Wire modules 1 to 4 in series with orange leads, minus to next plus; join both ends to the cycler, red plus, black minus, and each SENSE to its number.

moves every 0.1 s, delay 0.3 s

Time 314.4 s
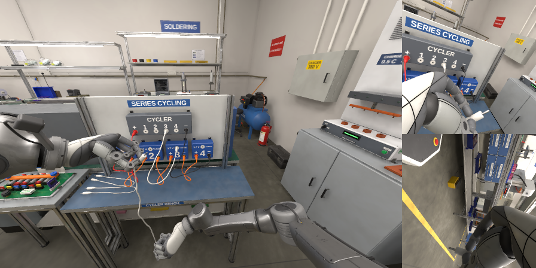C526 R454671327415547523474500403000t518540623i519561624m507548569r489545561e576613316 L461554321583556501501500400000t518460622i520439623m507453573r489456565e359584270

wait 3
Rt502514494i502487493m500501499r499501500
Rt501507497i501493497r500501500
Rt500499500i499500500m500499500r500499500
Ri500501500m500499501r501499500
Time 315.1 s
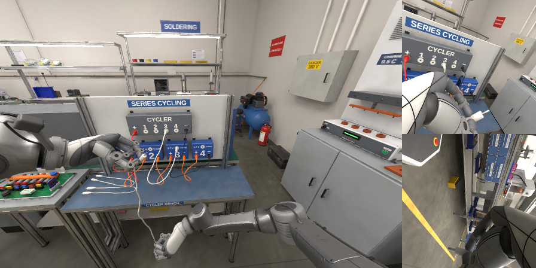C526 R454671327415547523474500403000t518540622i520561624m507548568r489546561e576613316 L461554321583556501501500400000t518460622i520439623m507453573r489456565e359584270

Rt500499500
Rt500499500i500502500
Rt500498500i500502500r500500501
Rt499495500i499505500m500499506r500499505
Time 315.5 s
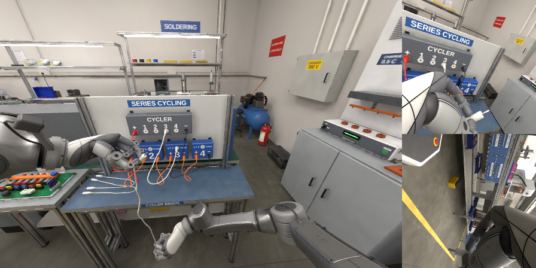C526 R454671327415547523474500403000t518539623i519562624m507548568r490545561e576613316 L461554321583556501501500400000t518460622i520439623m507453573r489456565e359584270

Rt499493500i499507500m500498508r500498507
Rm500499508r500498507
Rm500501506r499499505
Rr499500503
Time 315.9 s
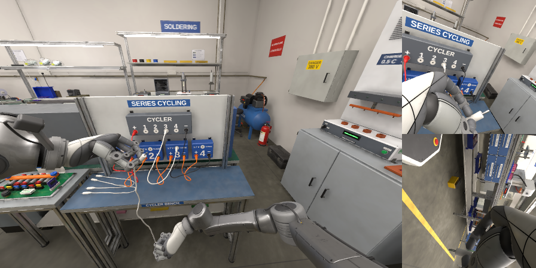C526 R454671327415547523474500403004t517536623i519565624m507547572r490545564e576613316 L461554321583556501501500400000t518460622i520439623m507453573r489456565e359584270

Rr500500502
Rm499500501
Rr500500501
Rm500500501
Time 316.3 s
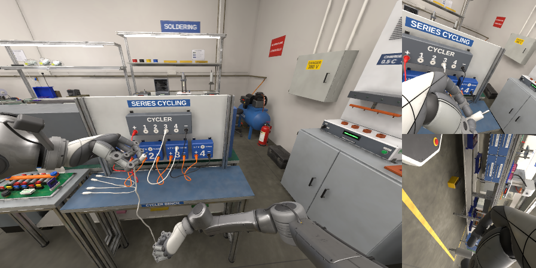C526 R454671327415547523474500403011t516531623i519570624m507547579r489543570e576613316 L461554321583556501501500400000t518460622i520439623m507453573r489456565e359584270

R499499500
R498499500
R498499500
hold
hold
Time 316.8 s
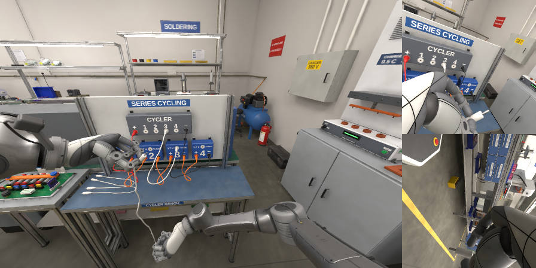C526 R453671327415547523474500403011t516531623i519570624m507547580r489543571e576613316 L461554321583556501501500400000t518460622i520439623m507453573r489456565e359584270

Rt500501500i499499500
Rt501505500i500495500
R501499500t501506500i500494500
Rt501506500i501494500
Rt501506500i501494500
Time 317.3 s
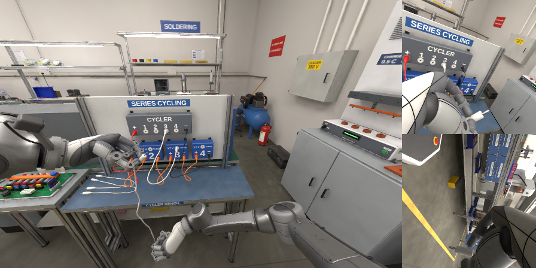C526 R453671327415547523474500403010t517532623i518570624m507547580r489543571e575613316 L461554321583556501501500400000t518460622i520439623m507453573r489456565e359584270

Rt501506500i501494500
Rt500502499i500498499
Rt501514494i502486492m500500498r500500498
Rt503525487i505476483m500500496r500500497
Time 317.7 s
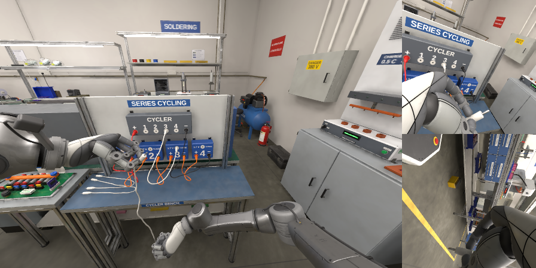C526 R453671327415547523474500403000t518539623i519563625m507547580r489543571e575613316 L461554321583556501501500400000t518460622i520439623m507453573r489456565e359584270

Rt504531482i507471478r500500497
Rt504530483i507472479m500500497r500500497
Rt504531484i507472481m500500497r500500497
Rt504531484m500500497r500500497
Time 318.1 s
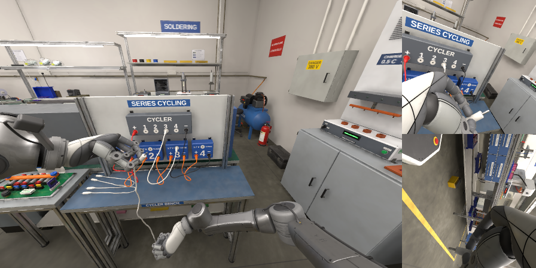C526 R453671327415547523474500403000t518540622i519561623m507547577r489543569e575613316 L461554321583556501501500400000t518460622i520439623m507453573r489456565e359584270

Rt504531483i506473481m500500497r500501497
Rt504530483m500500497r500501497
Rt504530483m500500497r500501497
Rt503530483i506472481m500500497r500501497
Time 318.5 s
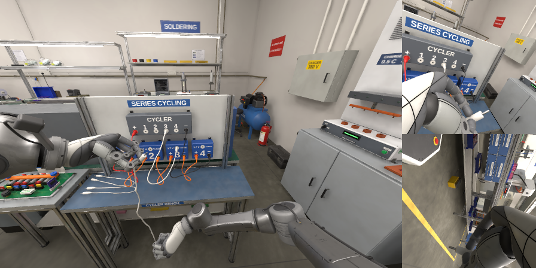C526 R453671327415547523474500403000t518541622i519561623m507547574r489543565e575613316 L461554321583556501501500400000t518460622i520439623m507453573r489456565e359584270

Rt504530483m500500497
Rt504530483m500501498r500501499
Rt504530483m500501498r500502499
R502495499501499499500t504530483 L497500498
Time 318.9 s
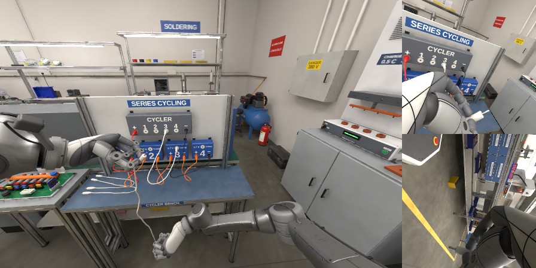C526 R453671327415547523474500403000t518541622i519561623m507547570r489545561e575613316 L461554321583556501501500400000t518460622i520439623m507453573r489456565e359584270

R505488499503497497500t504530483 L491502497500499501500
R507480499505495495500t504530483 L483505496500499502500
R508473499507492493500t504530483 L478508494500499502500
R510468499508491492500t504530483e497449526 L475512494500499502500
